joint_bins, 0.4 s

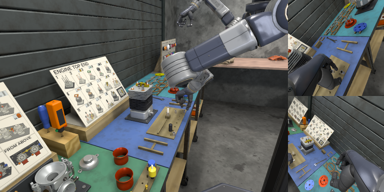R joints 74 87 -43 72 94 -102 -15, 458 -442 466, -6 17 -98, 94 34 0, 12, tips 17 28 106, 18 66 108, 7 44 74, -10 41 66, -21 39 59. L joints 1 59 -110 88 18 -62 84, 375 -123 45, 0 0 -100, -86 50 0, 13, tips 15 -27 125, 15 -66 125, 6 -44 75, -10 -40 66, -22 -39 60. Torso joints 674. Base. Camera 231 735 457, 39 -84 -37, -91 -41 -4

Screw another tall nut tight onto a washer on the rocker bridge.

128 128 128 128 128 128 128 33 128 128 128 128 128 128 128 128 128 128 128 128 128 128 128 129 130 126 126 130 138 119 34 128 128 128 128 128 128 128 128 128 128 128 128 128 128 128 128 128 128 128
